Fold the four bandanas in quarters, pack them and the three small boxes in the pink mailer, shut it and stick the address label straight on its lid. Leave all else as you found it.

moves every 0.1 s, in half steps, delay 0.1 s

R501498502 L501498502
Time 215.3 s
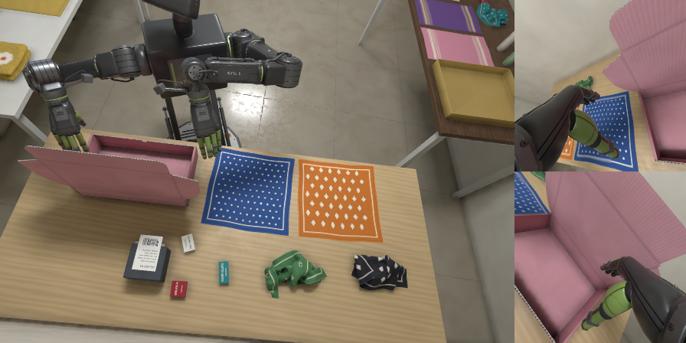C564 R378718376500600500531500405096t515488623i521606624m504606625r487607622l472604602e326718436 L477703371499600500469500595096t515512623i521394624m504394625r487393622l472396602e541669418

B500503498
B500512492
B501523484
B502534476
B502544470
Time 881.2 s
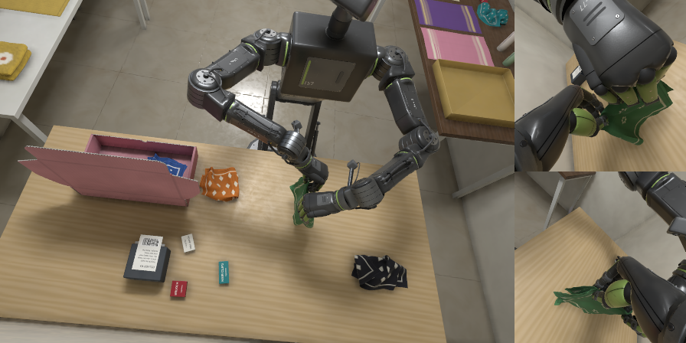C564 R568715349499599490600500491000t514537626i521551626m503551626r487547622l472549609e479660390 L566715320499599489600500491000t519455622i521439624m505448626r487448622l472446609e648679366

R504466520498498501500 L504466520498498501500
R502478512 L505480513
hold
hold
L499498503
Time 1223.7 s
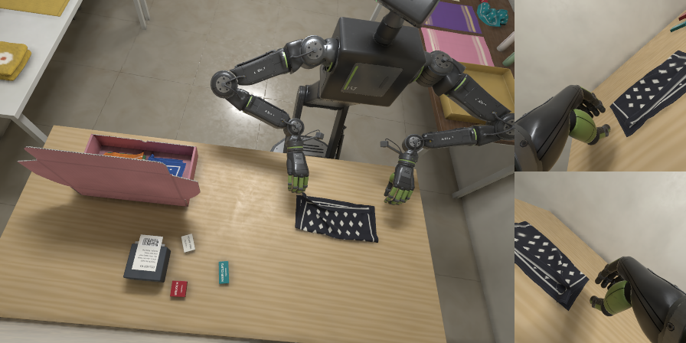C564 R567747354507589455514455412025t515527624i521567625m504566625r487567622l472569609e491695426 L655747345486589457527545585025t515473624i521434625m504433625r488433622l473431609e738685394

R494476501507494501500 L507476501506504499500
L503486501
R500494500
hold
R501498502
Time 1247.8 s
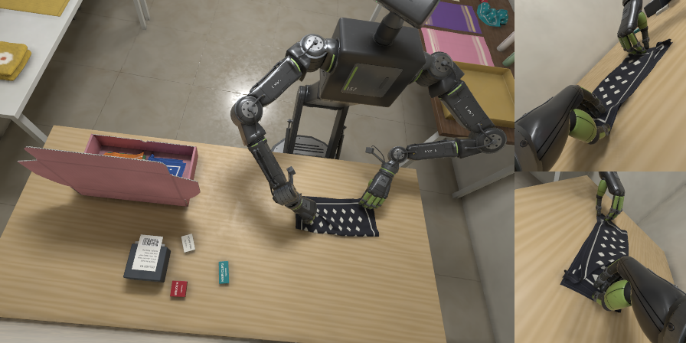C564 R574769335500600500599500489006t515537624i521557625m504558625r488558621l472560609e511688390 L639768348482593468545537581022t515471624i521434625m504433626r488433621l473431609e728699386

Lt500502501
Lt500503501
hold
Lt500504501
hold
Ri501500500 Lt500505501
hold
R500500500
R501502502i500501500 Lt500505501
L505504504t500506501
L509504504
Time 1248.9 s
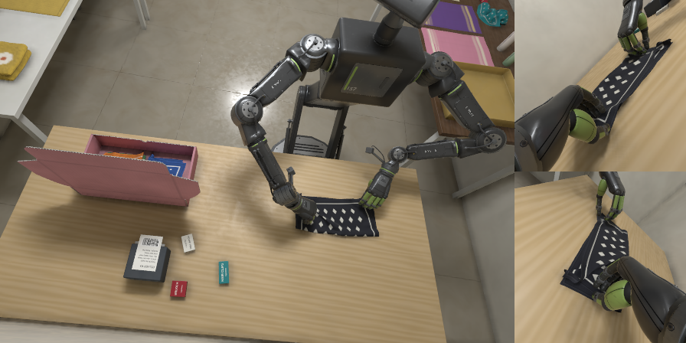C564 R574769335500600500599500489005t515537624i521556625m504558625r488558621l472560609e511689390 L639768348482593468545537581023t516471624i521434625m504433626r488433621l473431609e728699386

L514506504t499506501
L518504504
L522504502t497507501
L521504500t497508501
Ri500502501 L522504499
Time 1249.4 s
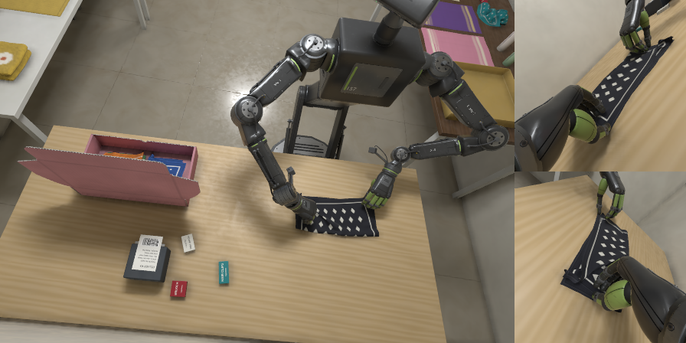C564 R574769335500600500599500489006t515537624i521557625m504558625r488558621l472560609e511689390 L643768348482593468545537581022t517471624i521434625m504433626r488433621l473431609e731698389

L522504499t497508501
L520506498t496508501
L518506499
L515506498
Ri499502501 L512506500t496508501
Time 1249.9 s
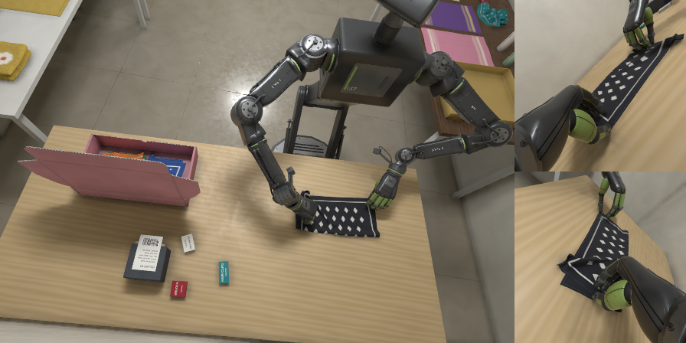C564 R574769335500600500599500489006t515537624i521557625m504558625r488558621l472560609e511689390 L646768348482593468545537581023t516472624i521434625m504433626r488433621l473431609e734697392

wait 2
Lt496509501
hold
R500500500t500494500i501509500m500506500r500506500l500506500 L505504502t496516501i500494500m500494500r500494500l500494500
R500490500t500482500i501519499m500516500r500515500l500512500 L507494501t496525500i500487500m500487500r500489500l500488500
R501478502t500479500i501529498m500521500r500521500l500519500 L507484501t497527499r500489500
R501466502i500519499m500514500 L505472502502502499500t498522499l500493500e506476499
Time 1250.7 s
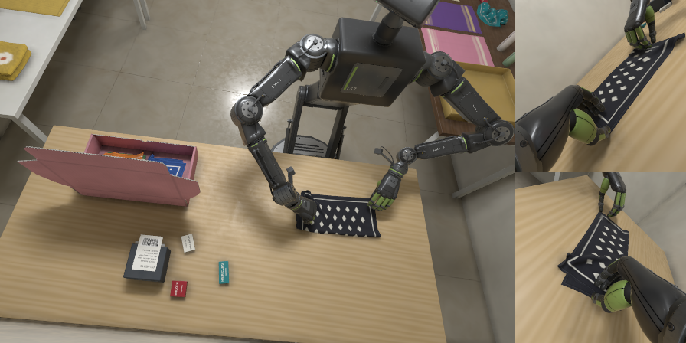C564 R574768335500600500599500489028t515526625i521569625m504568625r488568621l472569609e511687391 L648767347482593468545537581045t513484625i521425625m504425626r488425621l473422610e735695393

R502460503i500506500m500507500l500510500 L503464501503508496500t500512499
R503460505t500497500i500497501m500502500 L499460494506514494500t502494501
R506462506e497476499 L496464489510516492500t503487501
R509464509500498500500e499478498 L491466480511518491500t503487501
R515464510e499478498 L487468473511518491500
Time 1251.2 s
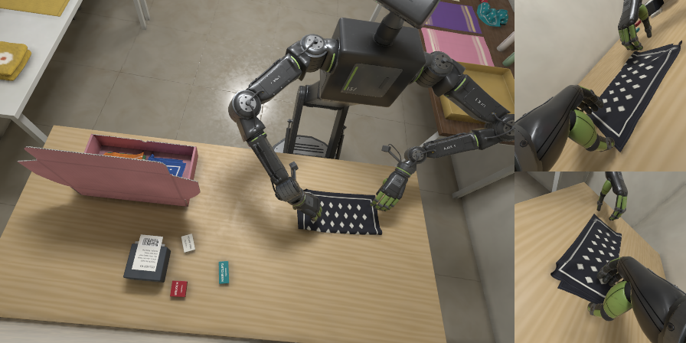C564 R575758336500600500599500489050t515514624i521580625m504579625r488580621l472582610e509681391 L647758345483595475555530578055t514491625i521421625m504421626r488421621l473418610e736683390

R517468514 L486470467509518491500t501497500
R520468516 L484470463509518491500
R524468519 L481470458511518491500e453434457
R525474520 L479476454511518491500e450440459
R521480518 L480482461508514493500e454454466
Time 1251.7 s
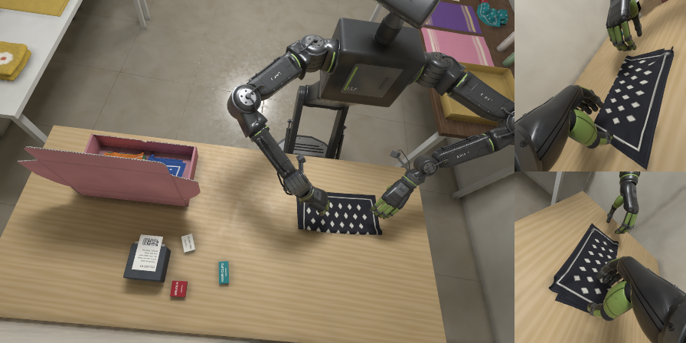C564 R580750340499600500599501490050t515514624i521580625m504579625r488580621l472582610e508676392 L643751335488598488570517569050t515486625i521421625m504421626r488421621l473418610e725667380

R514486513502498499500 L485490474504510495500e467468477
R509492509 L493494488e479482487
Le490494494
hold
hold
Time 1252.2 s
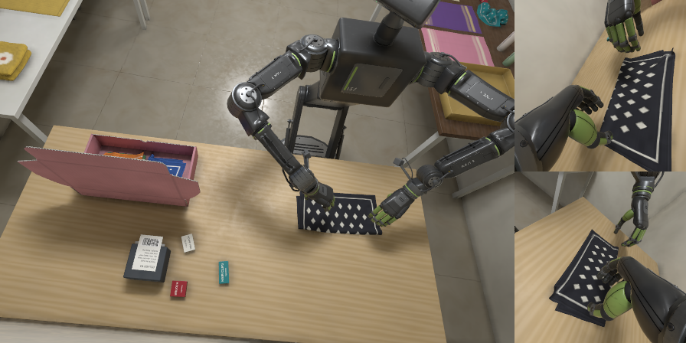C564 R583748342500600501600500491050t515514624i521580625m504579625r488580621l472582610e509675391 L640749330490599491575513565050t515486625i521421625m504421626r488421621l473418610e721662377

R499498507497500499500t500507500i500494500m500495500r500494500l500496500 L504498511499506498500t500494500i500506500m500506500r500506500l500504500
R498500513494500501500t500512500i500488500m500488500r500488500l500490500 L508500518498514497500t500488500i500512500m500512500r500511500l500510500e502492503
R497502520492500502500t500502500i500498500m500498500r500494500l500494500 L510502526497522495500t500495500i500505500m500505500r500506500l500506499e506490506
R497504524491500500500t500506499i500498500m500499500r500495500l500494500 L512506534496526493500t500494498i500503499m500502499r500506500l500507499
R497508524491498500500t500503500i500496500m500496500r500497500 L513508536494530494500t500496500i500503500m500503500l500503500
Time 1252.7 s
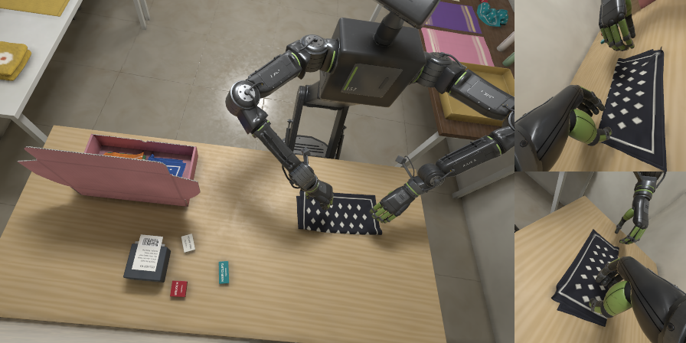C564 R583748344499600497600501491034t515522624i521571625m504571625r488571621l472574610e507674393 L642749333492599491581512557033t515478625i521430625m504429626r488429621l473426609e722661378

R497512524491498500500t500504500i500495500m500495500l500496500 L512510534494530494500t500493499i500504500m500504500l500504500
R497512520493500499500t500503500i500496500m500495500 L510512526496526493500t501488498i500507499m500505499l500502500
R500512516494500501500t500505499i500498499m500499499 L509514525496522493500t500501500i500499500m500501500e488488495
R500512516494500501500t500501500i500499500m500499500 L506512524496520493500t500503501i500500501e496502497
R502512515494498501500t500506499i500496500m500499500 L507512521497520495500e502508499
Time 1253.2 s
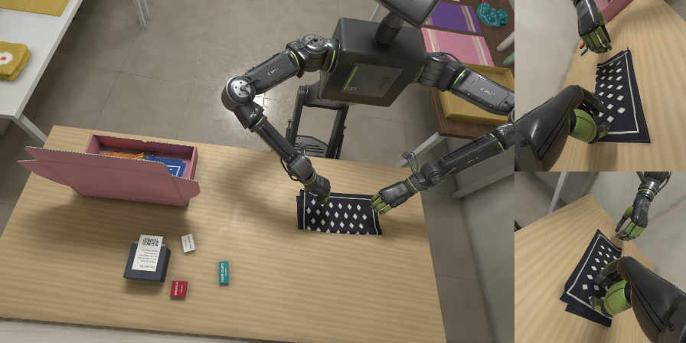C564 R582752350499599489600500491025t515527624i521567625m504568625r488568621l472570610e503675397 L645753342495599487594509532022t516470623i521433625m504433625r488432621l473430609e720656378

R501512513494498501500t500499501i500500501m500500501 L506512519497520495500e507518501
R500514516496500500500 L504516520495522496500e519534505
R500516516493500499500 L503518526495526496500
R501522518493498499500 L504520528496528493500
R501526518496498500500 L506524527496524493500e522552511
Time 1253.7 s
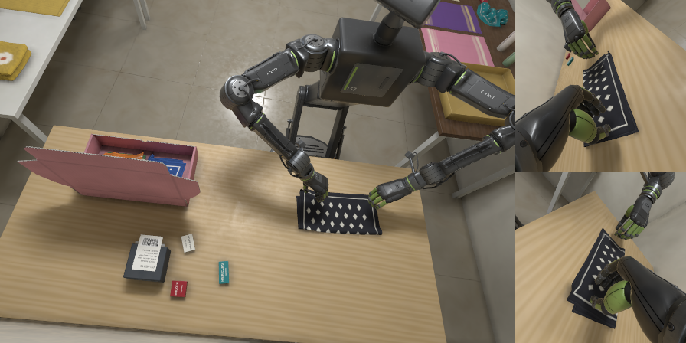C564 R582757353499599483600500492025t515527625i521567626m504568626r488568621l472570610e502676399 L647758347497599485599504511026t515474625i521433626m504432625r488432621l473430609e725665380

R501528518497500502500e506504494 L505530525495520496500e517552509
R502534515e509508491 L505536522496516497500e514550508
R502534512e504516495 L503534519499514498500e508544502
R501528511e504516495 L502528515499510498500e505532504
R499518507e504508495 L501520511497506499500e501522502
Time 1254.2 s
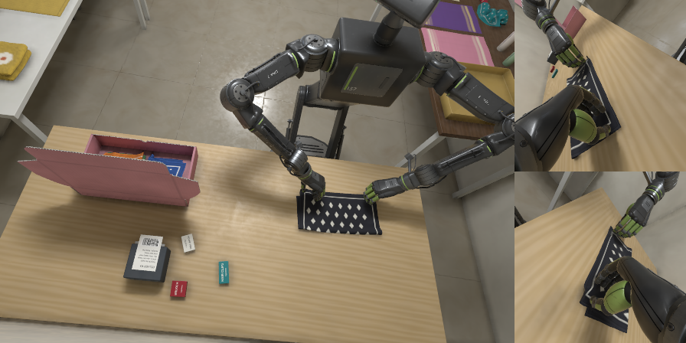C564 R582765357498598481600500492026t515527625i521567626m504568626r488568621l472570610e503679398 L648767352499598482600500494026t515474625i521433626m504432625r488432621l473430609e728676382

R500508504 Le501512502
R502500503
L499498503
hold
hold
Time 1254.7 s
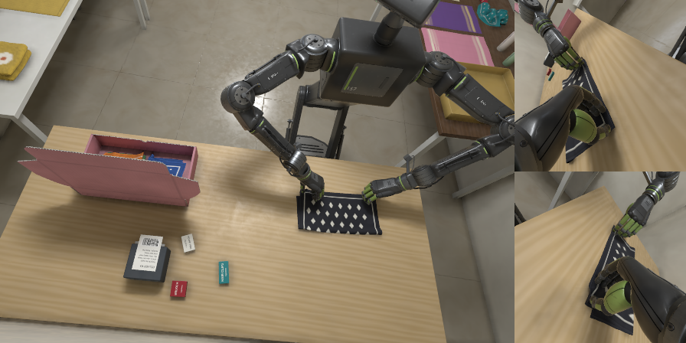C564 R582767357498598481600501492026t515527625i521567626m504568626r488568621l472570610e504679397 L648769353498598481600500493026t515474625i521433626m504432625r488432621l473430609e729678382

R499500503 L497500504
R499504503 L495502503e500510500
R500504500 Le501512502
R501502502
Li500499500
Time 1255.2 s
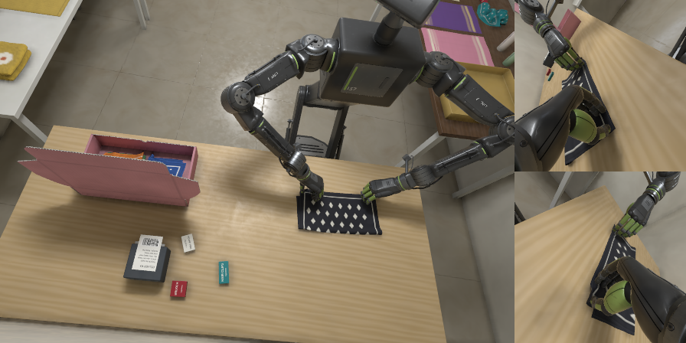C564 R582768357498598481600500492026t515527625i521567626m504568626r488568621l472570610e504680397 L647769353499598481600500493026t515474625i521434626m504432625r488432621l473430609e729679382

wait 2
R500500500 L498500501
R500502500 L498504501
R500506500 L500506500i500499500
R500508500i500501500 Li501498500
Li501497500
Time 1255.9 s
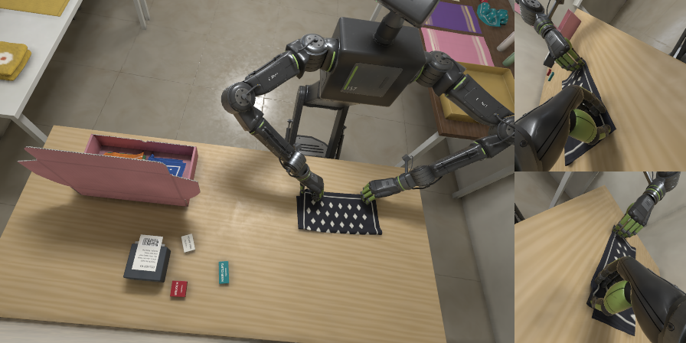C564 R583769357499598481600500492025t515527625i521566625m504568626r488568621l472570610e504680397 L647769353498598481600501493025t515474625i521434625m504432625r488432621l473430609e728680382

hold
hold
Rt500506500i500497501m500494500r500496500l501494500 Lt500494500i500501501m500505500r500505500l500505500
L501506502i500502501
Rt500506500i500496501m500494500r500496500l500494499 Li500503501m500506500r500505500l500505500
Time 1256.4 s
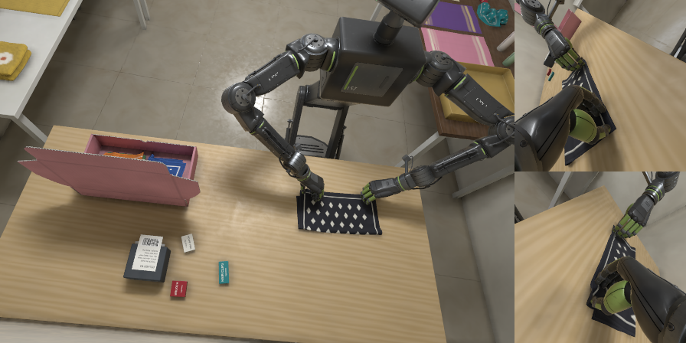C564 R583769357499598481600499492018t515531625i521564626m504563626r488565621l473566610e504680397 L647769353498598481600501493019t515470625i521435625m504436626r488436622l473434609e728680382

Rt500506500i500494500m500494500r500496500l500494499 Lt500495500i500504501m500506500r500505500l500505500
R494508501t500505500i500493500m500494500r500496500l500494500 Lt500495500i500505500m500506500r500505500l500505500
Rt500506500i500491499m500494500r500496500 Li500506500m500506500r500505500l500505500
Rt500506500i500490499m500494500r500496500l500495500 Lt499495500i500507500m500506500r500505500l500505500
Rt500506499i500489498m500494499r500496500l500494500 Lt499495500i500507500m500506500r500505500l500505500
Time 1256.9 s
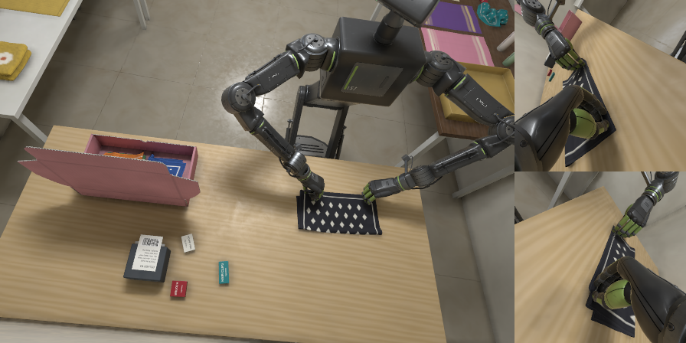C564 R583769357499598481600499492002t515539625i521557626m504555626r488560621l472558609e504680397 L646769353497598481600501493006t515463625i521439626m504445626r488443622l473441609e728680382

Rt500507500i500491499m500494500r500496500 Lt500495500i500508499m500506500r500505500l500505500
Ri500491498m500494500r500495500l500495500 Lt500495500i500510499m500506500r500505500l500505500
Rt500505500i500492498r500495500l500495500 L507508501t500494499i500510498m500505499r500505500l500505500
Rt500506498i499492497r500491500 L508508502i500504498r500505500l500505500
Rt500511496i499489496m500495497 Li499506498r500504500
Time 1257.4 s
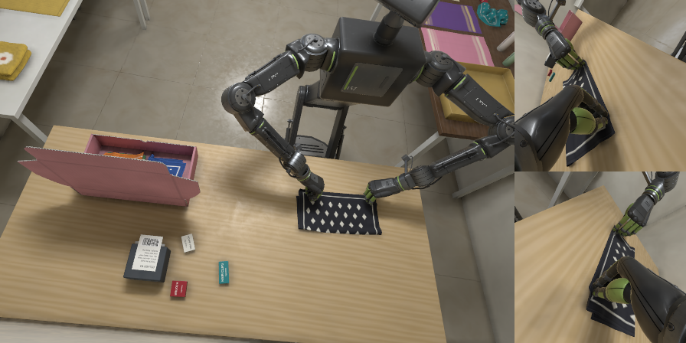C564 R583769357499598481600499492000t515543626i522554627m504549627r488553622l472550610e504680397 L646769353497598481600501493000t515457625i522444627m504451626r488450622l472448609e728680382

Rt501514495i499488496 Lt500495498i499509497m501503498
R493510504i499488496 Lt501491497i499512497m501504498
R493510504m501496498 Lt501491496
L505508502
L505508502m500504498
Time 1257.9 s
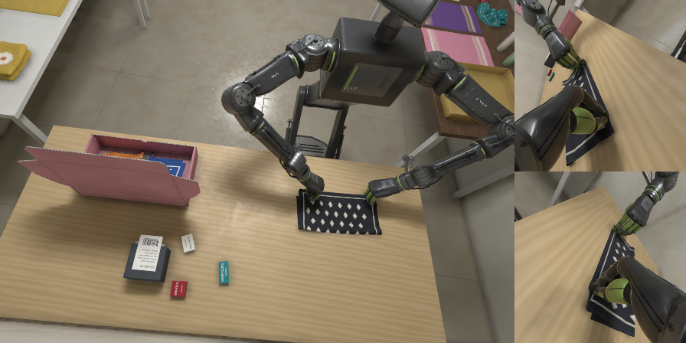C564 R583769357499598481600499492000t515545625i522553626m503548626r488547621l472549609e504680397 L647769353498598481600501493000t515456624i521447627m504452626r488453622l472451609e728680382

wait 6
L505510502
hold
L507508501
hold
hold
Li499509497
hold
hold
Rt501512496i498488496 Lt501491497
Rt502518493i497485494m501494497 L505506502t502485494i499513495m501505498
R494506506t502522491i497483493 Lt502482492i499514494m501506497
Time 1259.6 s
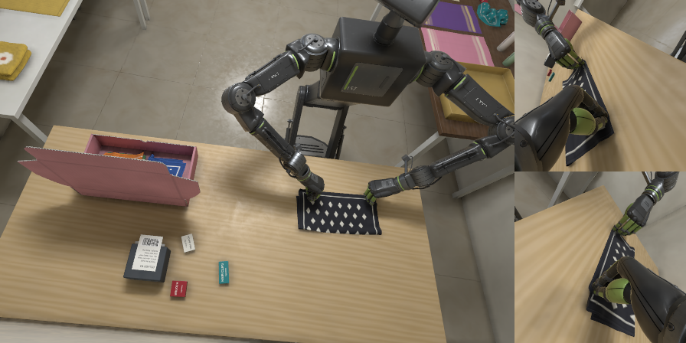C564 R583769357499598481600499492000t515546625i522553626m504548626r488547621l472549609e504680397 L647769353497598481600501493000t515456624i521447626m504452625r488453622l472451609e728680382

L505504502t502482492
Rm501494497
hold
R497502499 L505504502
hold
R497502499500500500500
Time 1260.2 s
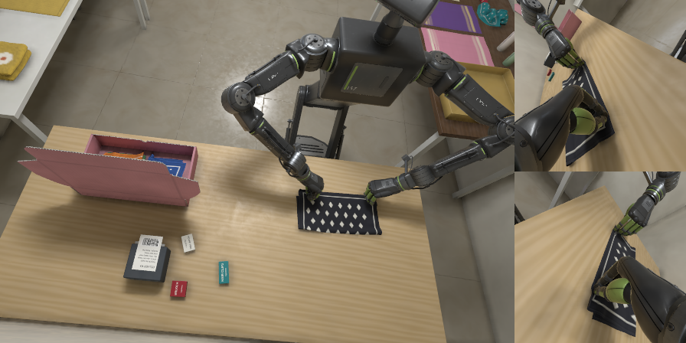C564 R583769357499598481600500492000t514546625i518554626m504547626r488547621l472549609e504680397 L647769353498598481600501493000t515454623i521447626m504453625r488453622l472451609e728680382

hold
hold
hold
hold
R497496499 L503496501
R498488497 L503490498
